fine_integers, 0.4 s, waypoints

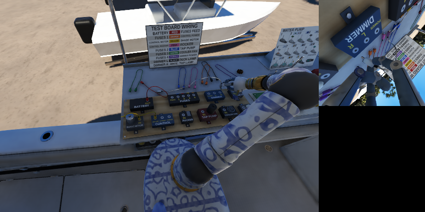R 501 -345 99, 65 38 -66, 57 33 75, 19, tips 0 28 101, 13 2 144, -11 2 143. Base. Head -8 55. Camera 11 140 649, 57 -8 -82, -14 -99 0
50107,-34540,9926,12680,21971,10021,1896,0,2817,10138,1269,205,14384,-1119,227,14341,0,0,0,-1407,9576

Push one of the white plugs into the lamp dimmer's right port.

50148,-34720,8987,12369,21538,10485,1503,0,2818,10235,-863,42,13200,974,114,13163,51,-4,-2,-1409,9548
